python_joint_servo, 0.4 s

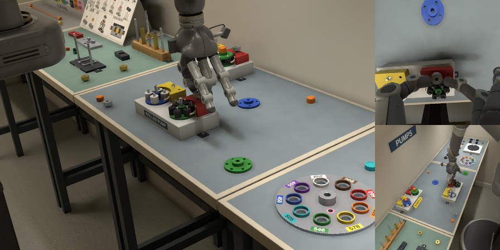R joints -21 44 -31 124 47 30 34, 480 -54 83, 0 0 -100, -12 -99 0, 26, tips 0 -26 158, 30 124 157, 0 23 160, -30 125 157. Torso joints 925. Base. Camera -175 -1113 602, 45 78 -44, 84 -54 -10
arm.servo_j([-0.358, 0.775, -0.539, 2.172, 0.829, 0.525, 0.595])
arm.gripper.move(0.026)
arm.move_thumb(0.000, -0.026, 0.158)
arm.move_index(0.030, 0.124, 0.157)
arm.move_middle(0.000, 0.023, 0.160)
arm.move_ring(-0.030, 0.125, 0.157)
torso.move(0.925)
base.move(0.000, 0.000, 0.000)

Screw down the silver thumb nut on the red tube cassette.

arm.servo_j([-0.162, 0.713, -0.318, 2.168, 0.535, 0.405, -0.050])
